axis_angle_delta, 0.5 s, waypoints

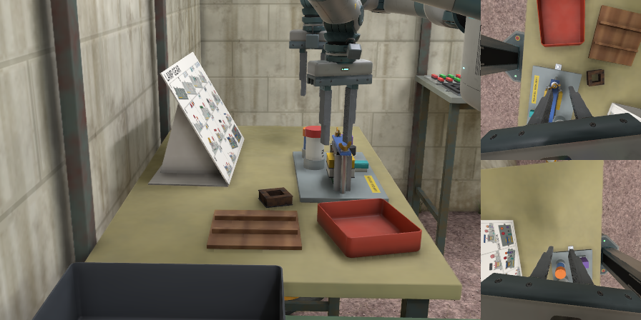R 425 -401 168, 0 0 -100, -97 23 0, 39. L 403 -25 135, 1 0 -100, 95 32 1, 41. Base. Camera 562 1195 454, 4 -96 -29, -100 -4 0

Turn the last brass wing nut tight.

right position: 0.0 0.0 0.0
left position: -0.1 4.6 0.0; rotation: -0.01 0.01 1.00 8.6; gripper: 4.1
base: 0.0 0.0 0.0
